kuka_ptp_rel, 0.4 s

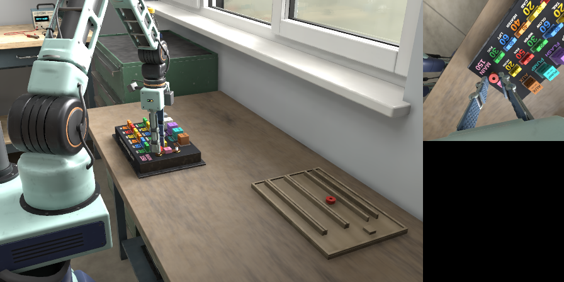R joints -53 37 -3 102 3 41 84, 352 382 87, 0 -1 -100, 59 81 0, 31. Torso joints 370. Base. Camera -15 -785 645, 39 82 -41, 91 -42 0

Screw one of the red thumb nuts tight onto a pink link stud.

PTP_REL {A1 8.97, A2 0.04, A3 11.29, A4 0.46, A5 -9.98, A6 -0.34, A7 -38.06}
